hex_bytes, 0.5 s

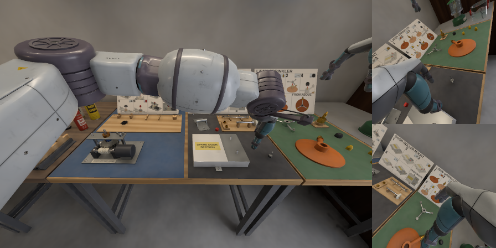R 587 126 466, 0 100 0, -8 0 100, 119, tips 21 -14 152, 30 130 154, 6 130 155. L 289 330 374, 2 100 2, -66 3 -75, 38, tips 21 -18 153, 22 -98 155, 9 -54 93. Base. Head -5 34. Camera 430, 0 57 82, 100 0 0

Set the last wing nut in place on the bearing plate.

800800800800800800000800800800800800800800800800AE75C7A007F68168C9AF2800800800800800800800800800800800800800800
